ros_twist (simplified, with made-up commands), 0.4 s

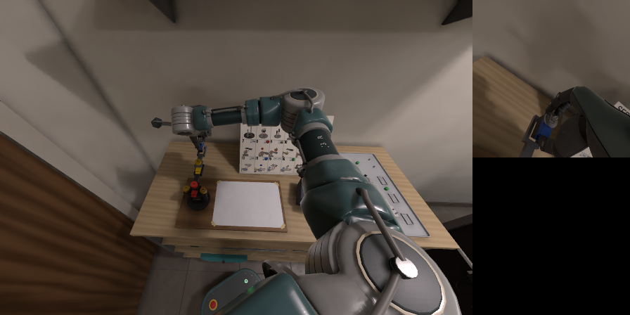R 617 -139 213, 0 -2 -100, 83 -56 1, 36, tips 15 22 124, 23 73 125, 6 72 125, -10 43 56, -22 42 51. Base. Head -29 50. Camera 122 -41 690, 56 -31 -77, -49 -87 0

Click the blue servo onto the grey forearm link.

twist: {linear: {x: -0.004, y: 0.000, z: -0.019}, angular: {x: 0.00, y: 0.00, z: 0.02}}
gripper: {position: 0.021}
thumb: {thumb_x: 0.000, thumb_y: 0.000, thumb_z: 0.000}
index: {index_x: 0.000, index_y: 0.000, index_z: 0.000}
middle: {middle_x: 0.000, middle_y: 0.000, middle_z: 0.000}
ring: {ring_x: 0.000, ring_y: 0.000, ring_z: 0.000}
little: {little_x: 0.000, little_y: 0.000, little_z: 0.000}
cmd_vel: {linear: {x: 0.000, y: 0.000}, angular: {z: 0.000}}
head: {pan: 0.00, tilt: 0.00}
